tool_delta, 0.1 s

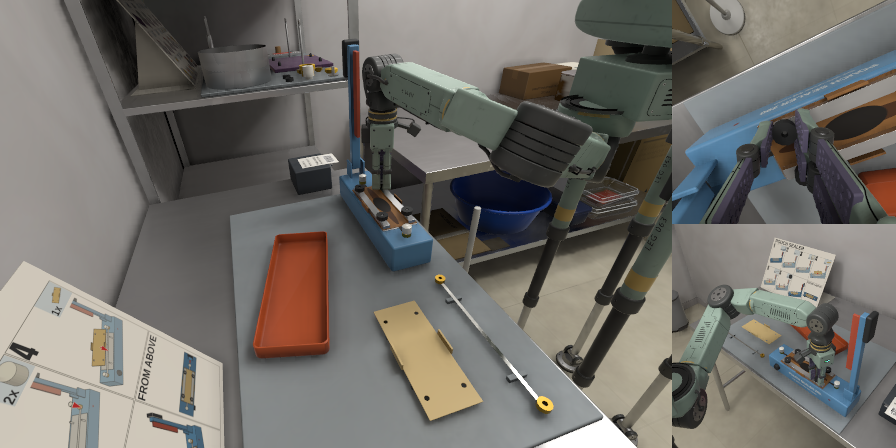R 91 374 759, 0 100 1, -13 1 -99, 22. Base. Camera 1281, -3 55 84, 100 6 0

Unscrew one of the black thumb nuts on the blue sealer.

R500501500499500449478 B500500500
